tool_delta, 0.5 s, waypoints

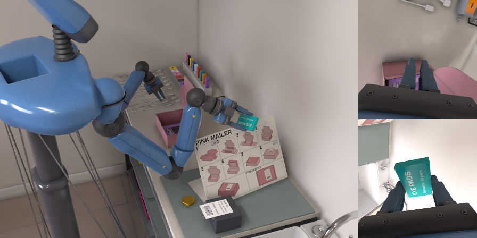R 241 846 1290, 86 50 2, 41 -72 57, 54. L -120 1105 1942, 42 90 13, 86 -44 26, 13. Base. Camera 1238, -1 54 84, 100 2 0

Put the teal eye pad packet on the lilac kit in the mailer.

R685509440489531477494 L500500500 B500500500
